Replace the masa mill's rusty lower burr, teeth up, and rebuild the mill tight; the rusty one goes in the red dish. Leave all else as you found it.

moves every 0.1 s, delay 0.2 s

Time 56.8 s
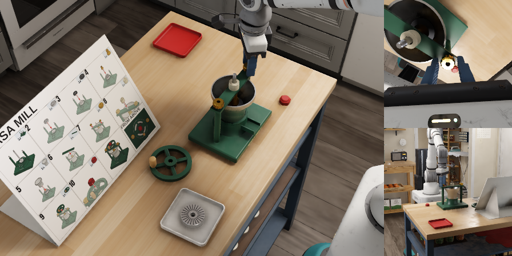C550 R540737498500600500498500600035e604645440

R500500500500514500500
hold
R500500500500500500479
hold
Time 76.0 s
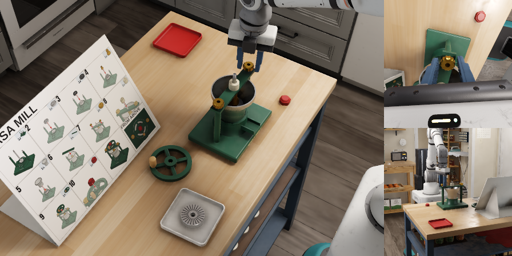C550 R540736498500600500593500462035e604645440

R500500499500559500500
R500500500499558500500
R500500500499558500500
R500500500499559500500
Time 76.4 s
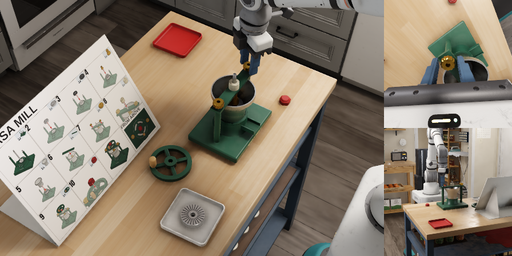C550 R540736498500600501534501406035e604645440

R500500500500559500500
R500500500500558500500
R500499500499558500500
R501499500499559500500
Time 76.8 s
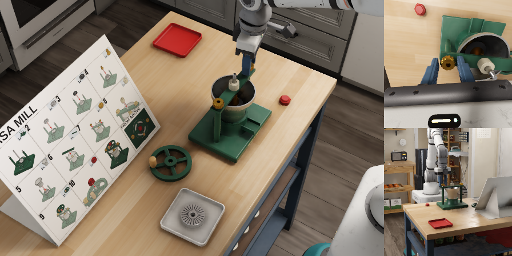C550 R540736498500600501453500412035e604645440

R501500500500559500500
R500500500500558500500
R500500500499558500500
R500500500499555500500
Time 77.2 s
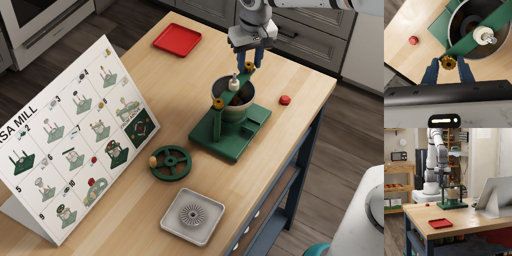C550 R540736498500600500403500476035e604645440

R500500500500535500500
R500499500500514500500
R500500500
R500500500500500500479
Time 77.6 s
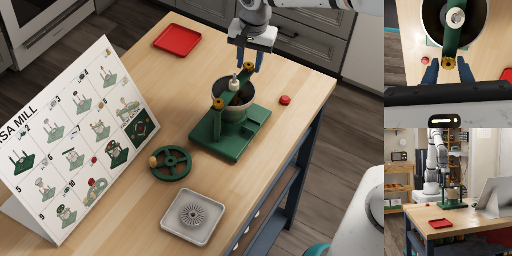C550 R540736498500600500407500537035e604645440

hold
hold
hold
hold
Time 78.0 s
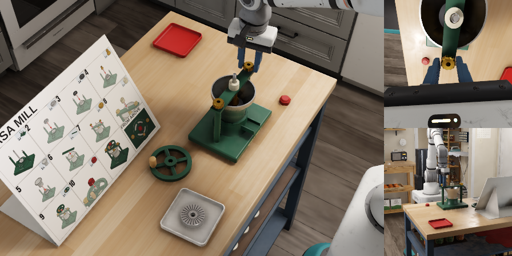C550 R540736498500600500408500538027e604645440

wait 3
R501500500500477500500
R501500500500453500500
R501500500501442500500
R501500500501441500500
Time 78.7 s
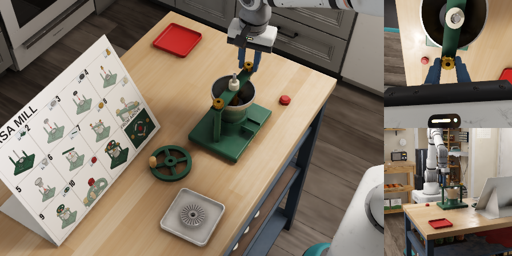C550 R540736498500600500404500528026e604645440

R501500500500441500500
R501500500500441500500
R501500500501441500500
R501500500501441500500
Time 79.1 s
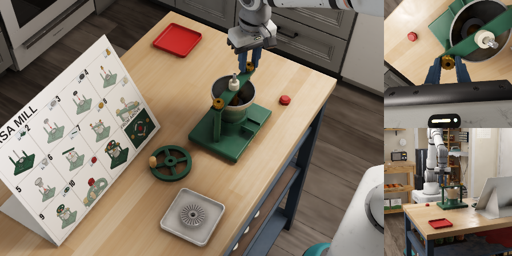C550 R540736498500600500415500448026e604645440

R501500500500441500500
R501500500501441500500
R501499500501441500500
R501499500501441500500
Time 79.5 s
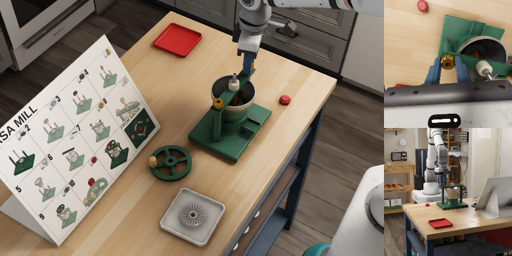C550 R540736498500600500482500402026e604645440

R501499500501441500500
R501498501501442500500
R501498501501442500500
R501498501501441500500
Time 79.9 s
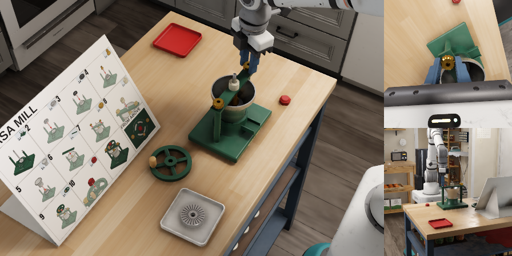C550 R540736498500600500561500421026e604645440

R501497501501441500500
R501497501501441501500
R501498500501442501500
R500498500501445500500
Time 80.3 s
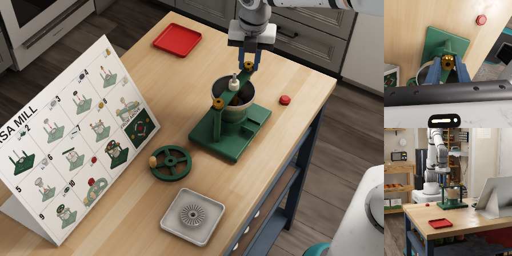C550 R540736498500600500600500492026e604645440

R500499500501465500500
R500499500500486500500
hold
hold
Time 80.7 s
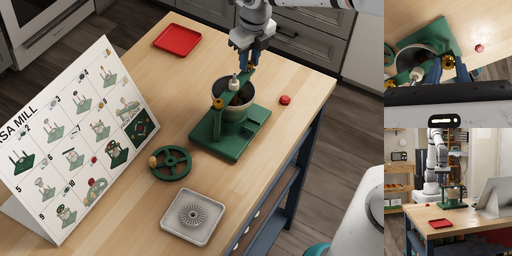C550 R540735498500600501580500560026e604645439

R500493500
R501485502500503500500
R505477509500518500500
R510476518500536500500
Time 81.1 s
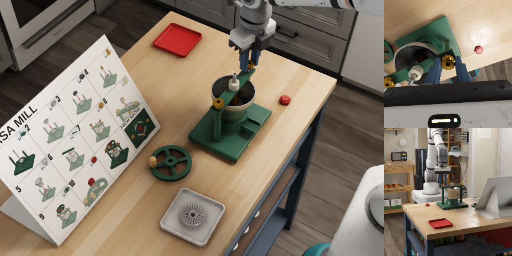C550 R540734498500600500579500561026e604645439

R516485528499548500500
R519498534499553500500
R519514534500554500500
R517526530500554499500
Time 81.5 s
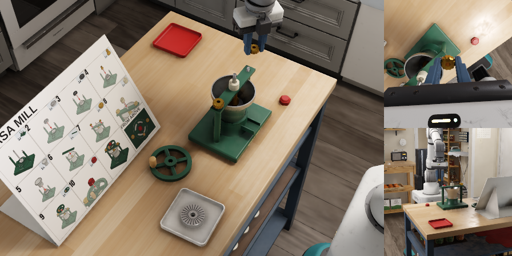C550 R544726505500600500598500522026e606644440

R513535524500554499500
R510539519500555500500
R508542514500555500500
R506542510500554500500
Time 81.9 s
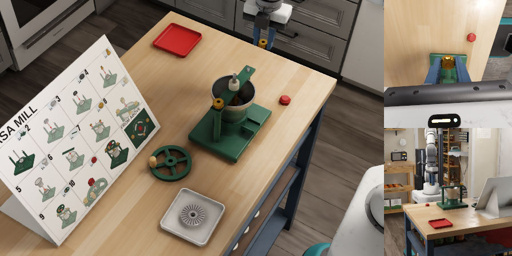C550 R551735517500600500585500447026e605647448

R504544507500554500500
R503543505500553500500
R503540503500550500500
R502536502500545500500
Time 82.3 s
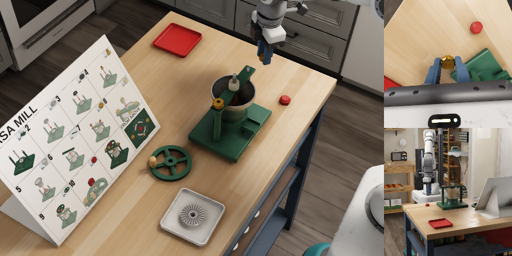C550 R553753522500600500523500403026e601651456

R501531501500538500500
R500526501500531500500
R500521500500519500500
R500517500
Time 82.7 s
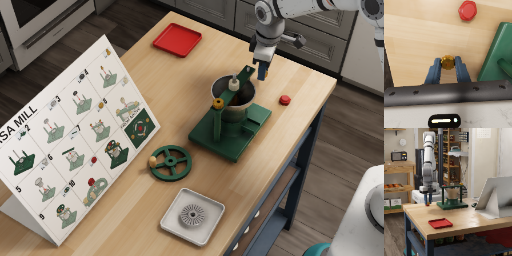C550 R554769523500600500460500408026e597655462

R500512500
R500508500
R500504499
hold
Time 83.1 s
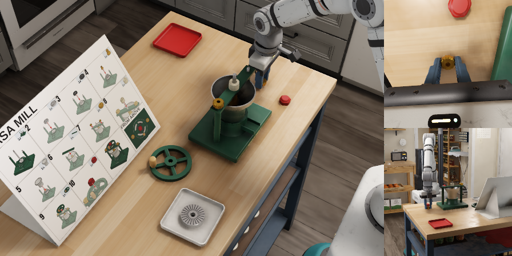C550 R554776523500600500445500416026e595658465

hold
R500502499500500500513
hold
hold
R500501500
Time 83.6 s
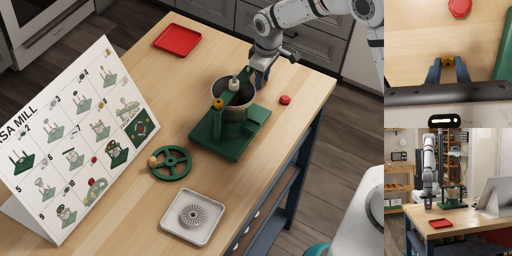C550 R554777523500600501445500416026e595658465

hold
hold
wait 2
R500491500
R500480500500503500500
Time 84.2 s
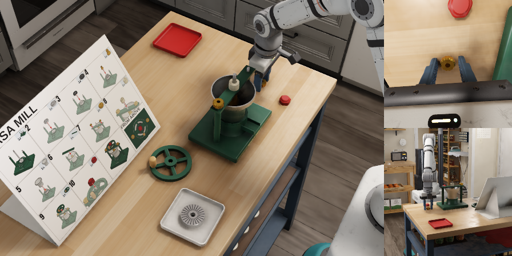C550 R554777523500600501445500416039e594658465

R500462499500515500500
R499449497499529500500
R496440494499538500500
R494438490499542500500
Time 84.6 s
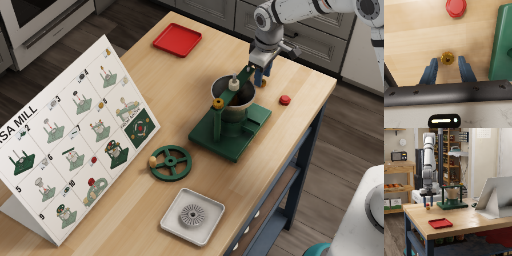C550 R554769523500600501438500421039e597655462

R490438485500543500500
R487441479500542500500
R483446471499542500500
R479452464499542500500
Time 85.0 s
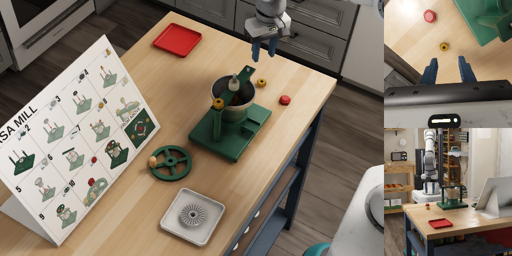C550 R552744519500600500405500468039e603649451

R474462457499543500500
R471471452499543500500
R468483448499542500500
R467492446499542500500
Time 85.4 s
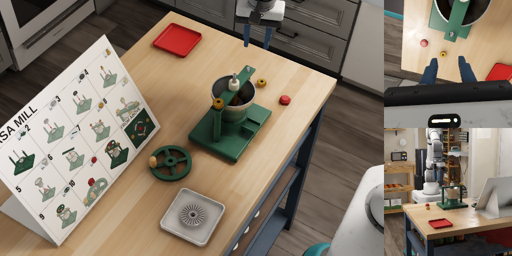C550 R543724505500600501404500528039e606645440

R467503446499542500500
R469510448499541501500
R474516456500536501500
R479518465500530501500
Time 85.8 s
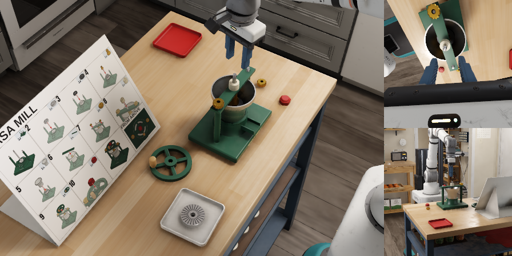C550 R529720483501600500437500577039e605643433

R486517477499521500500
R492514487499514500500
R497508495
R499503499500502501500
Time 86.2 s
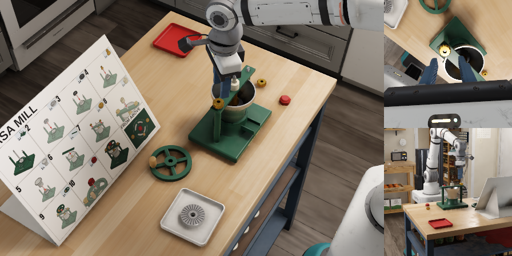C550 R520726469500600501475499597039e601644430

R500500500
hold
R500502500
R501511500
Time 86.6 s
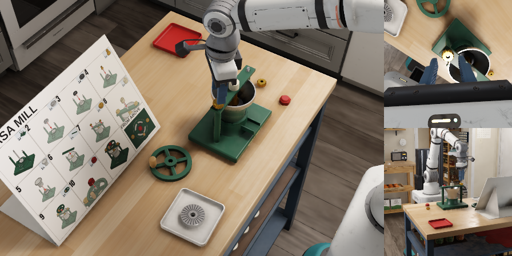C550 R519729467500600501481499598039e600644430

R501520500
R500521500
R500517500
R500509500
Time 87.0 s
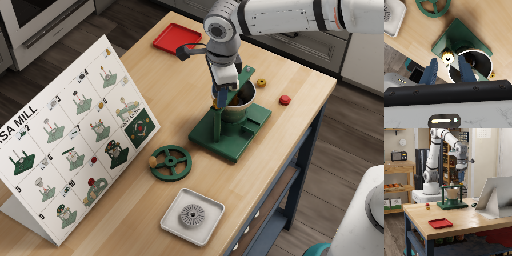C550 R520733467500600500481500598039e599645431

hold
hold
R500500500500501500475
hold
hold
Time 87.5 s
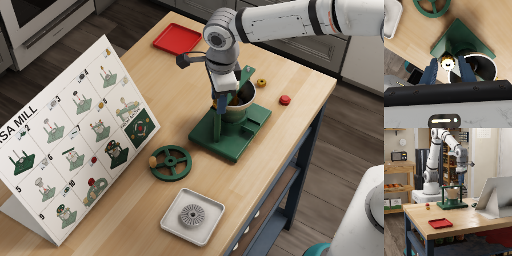C550 R519737467500600500481499598039e598645432

hold
hold
hold
hold
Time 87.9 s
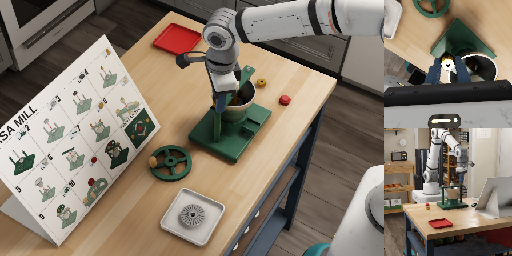C550 R519737467500600500482500598026e598645432

hold
R500499500500477500500
R500499500500454500500
R500499500500442500500
R500499500500442500500
R500499500501442500500
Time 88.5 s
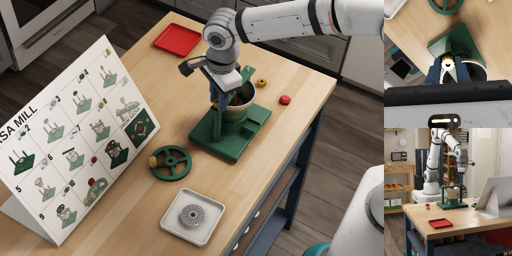C550 R519737467500600500443500583026e598645432

R500499500501442500500
R500499500501442500500
R500499500501442500500
R500499500501442500500
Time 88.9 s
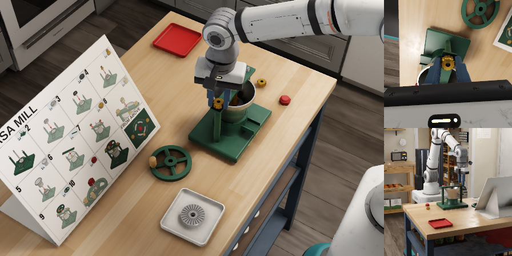C550 R519737467500600500401500514026e598645432

R500499500500442501500
R500499500500442501500
R500499500500442501500
R500499500500442501500
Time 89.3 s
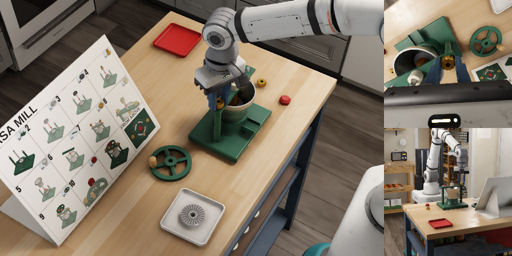C550 R519737467500600500423500436026e598645432

R500499500500442501500
R500499500500442501500
R500499500500442501500
R500499500500443501500
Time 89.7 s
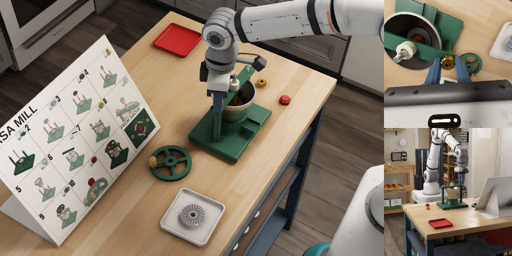C550 R519737467500600500495500400026e598645432

R500499500500443501500
R500499500501442501500
R500499500501442501500
R500499500501442501500
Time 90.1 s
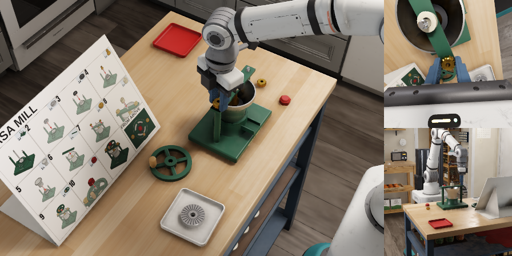C550 R519737467500600500570500428026e598645432

R500499500501442501500
R500499500500442501500
R500499500500442501500
R500499500500442501500
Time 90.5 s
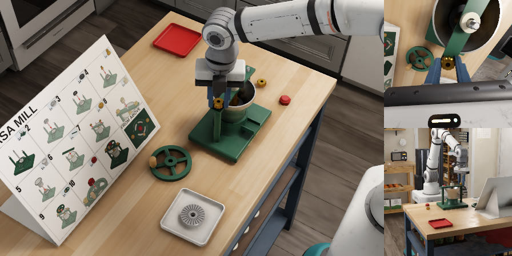C550 R519737467501600500600499503026e598645432

R500499500500445501500
R500499500500459501500
R500499500500476501510
R500499500500489501509
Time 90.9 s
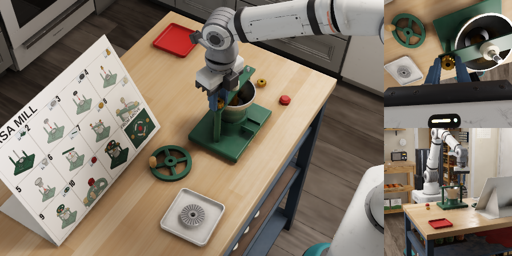C550 R519737467501600500568499573026e598645432

hold
hold
R501500500500504500500
R501500500500523500500
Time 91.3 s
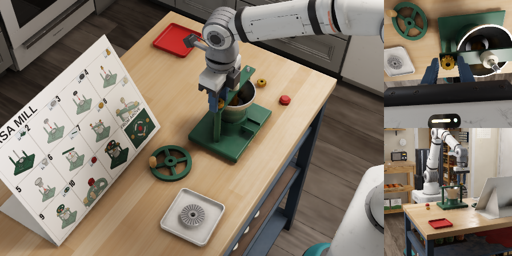C550 R519737467500600500556500583035e598645432

R500500499500544500500
R500500499500555500500
R500500500500557500500
R500500500499558500500
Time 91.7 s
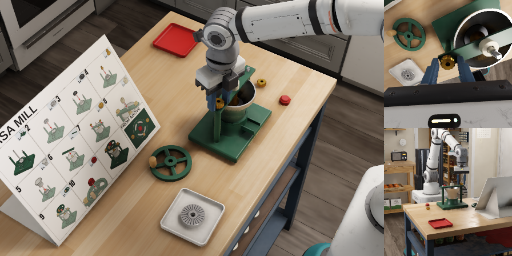C550 R520737467500600500585500553035e598645432

R500500500499558500500
R500500500500557500500
R500500500500557500500
R500500500500558500500
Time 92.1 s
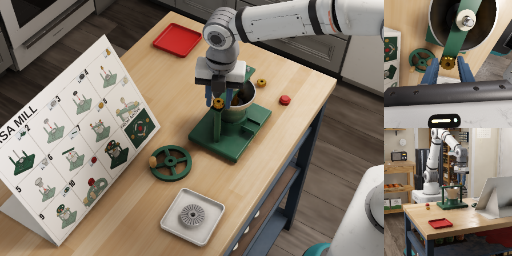C550 R519737467500600500596500474035e598645432

R500500500499558500500
R500500500499557500500
R501499500499557500500
R501500500500557499500
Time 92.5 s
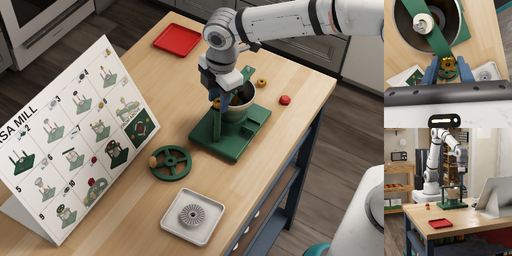C550 R519737467500600500546500411035e598645431

R500500500500558499500
R499500500499558500500
R500499500499557500500
R501499500500557500500
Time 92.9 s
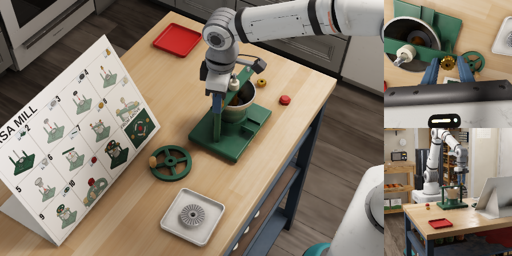C550 R519737467500600500466501406035e598645432

R500500500500557500500
R500500500500558500500
R500500500499558500500
R500500500500557500500
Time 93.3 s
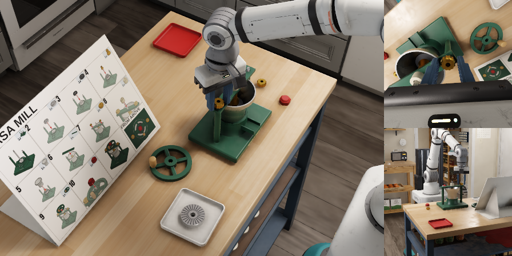C550 R519737467500600500408500460035e598645432

R500500500500557500500
R500500500500557500500
R500500500500558500500
R500500500500558500500
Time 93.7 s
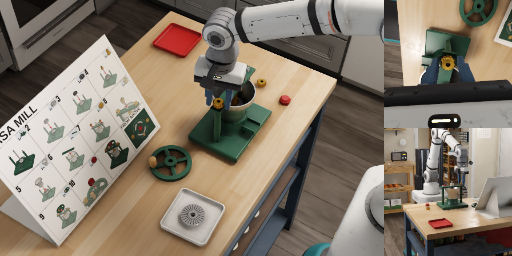C550 R519737467500600500408500540035e598645432

R500499499499557500500
R500499500499557500500
R500500500500554500500
R500500500500535500500
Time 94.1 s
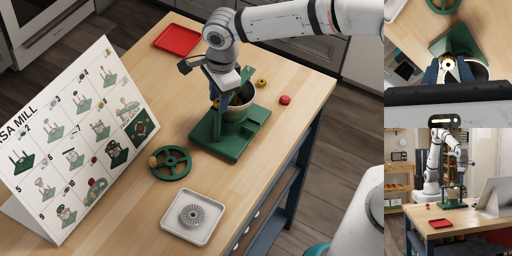C550 R519737467500600500467500594035e598645432

hold
R501500500500502500500
R500500500501500500479
hold
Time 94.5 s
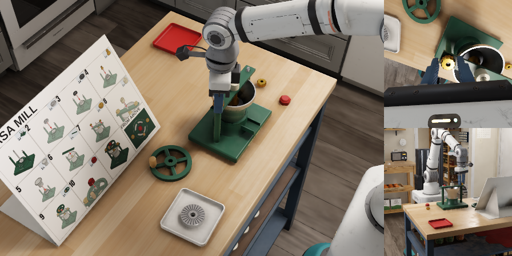C550 R519737467500600500508500600035e598645432

hold
hold
hold
hold
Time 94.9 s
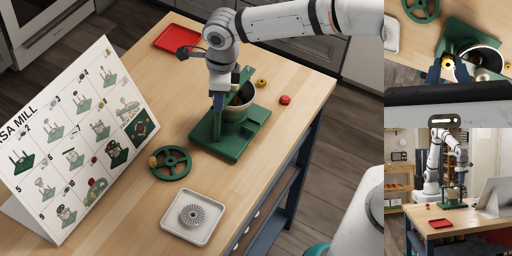C550 R519737467500600501508499600026e598645431

R501500500500477500500
R501500500500455500500
R501500500500445500500
R501500500500444500500
R501500500500443500500
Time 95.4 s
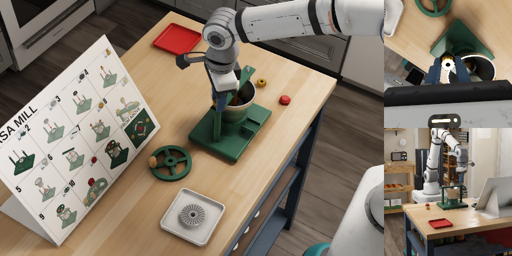C550 R519737467500600500468500595026e598645431

R501500500500443500500
R500500500500444500500
R500500500501444500500
R500500500501444500500
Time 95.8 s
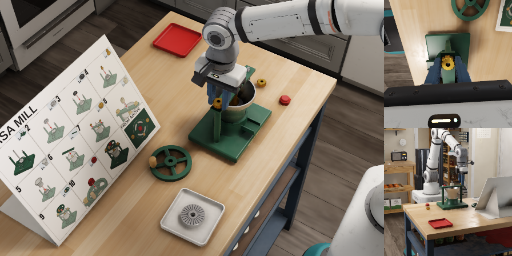C550 R519737467500600500409500542026e598645432

R500500500500443500500
R500500500500443500500
R500500500500444501500
R500500500500444501500
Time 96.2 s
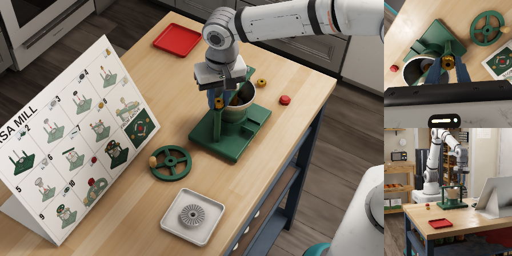C550 R519737467500600500407500464026e598645432

R500500500500443501500
R500500500500443501500
R500500500500444501500
R500500500500444501500
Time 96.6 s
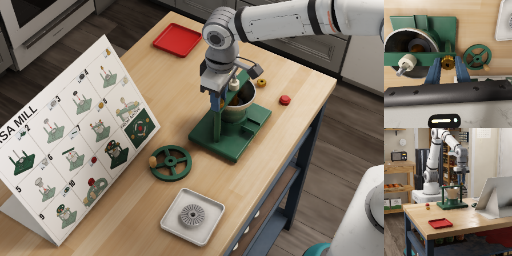C550 R520737467500600500462500407026e598645432

R500500500501444501500
R500500500501443501500
R500500500501443500500
R500500500501444500500
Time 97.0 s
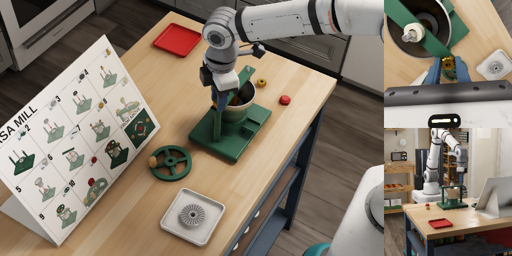C550 R519737467500600500540500408026e598645432

R500500500501444500500
R500500500501443501500
R500500500501443501500
R500500500501444501500
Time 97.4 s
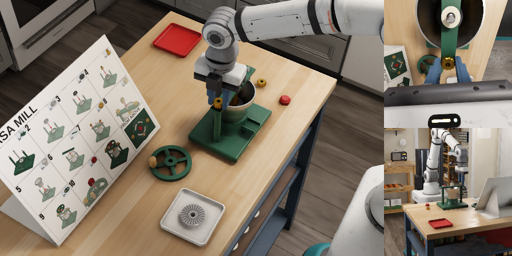C550 R519737467500600500594500466026e598645432

R500500499500444501500
R500500499500443501500
R500500499500446501500
R500500500500460501500
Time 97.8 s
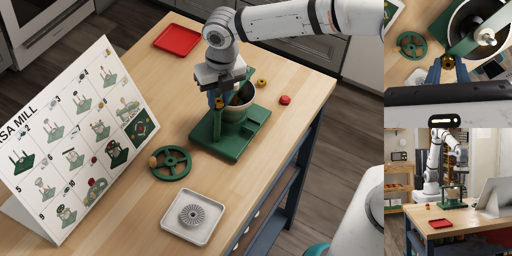C550 R519737467500600500590500544026e598645432

R500500500500476500510
R500500500500490500509
R501500500500497501500
hold
